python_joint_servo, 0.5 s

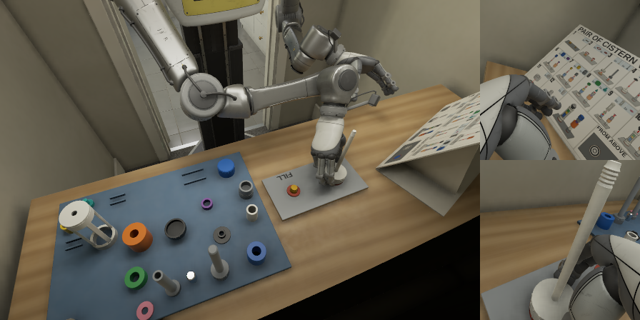R joints 49 -5 -79 79 9 -108 145, 551 161 37, 27 19 -94, 60 -80 0, 62, tips 12 12 134, 26 90 136, 7 90 136, -11 45 67. L joints -32 18 -20 132 -54 -60 141, 399 362 133, 89 -6 -46, -7 -100 0, 104, tips 9 10 133, 25 -112 135, 6 -113 135, -11 -113 131. Torso joints 784. Base. Camera 845 -191 600, -59 18 -79, 33 94 -3
right.servo_j([0.861, -0.092, -1.379, 1.374, 0.162, -1.888, 2.537])
right.gripper.move(0.062)
right.move_thumb(0.012, 0.012, 0.134)
right.move_index(0.026, 0.090, 0.136)
right.move_middle(0.007, 0.090, 0.136)
right.move_ring(-0.011, 0.045, 0.067)
left.servo_j([-0.556, 0.313, -0.349, 2.311, -0.946, -1.052, 2.465])
left.gripper.move(0.104)
left.move_thumb(0.009, 0.010, 0.133)
left.move_index(0.025, -0.112, 0.135)
left.move_middle(0.006, -0.113, 0.135)
left.move_ring(-0.011, -0.113, 0.131)
torso.move(0.784)
base.move(0.000, 0.000, 0.000)

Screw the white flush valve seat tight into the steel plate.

right.servo_j([0.953, 0.202, -1.533, 1.656, 0.195, -1.404, 2.157])
right.move_thumb(0.013, 0.012, 0.134)
right.move_index(0.026, 0.089, 0.136)
right.move_ring(-0.010, 0.043, 0.071)
left.servo_j([-0.557, 0.313, -0.349, 2.308, -0.947, -1.049, 2.468])
left.move_middle(0.007, -0.113, 0.135)
torso.move(0.785)
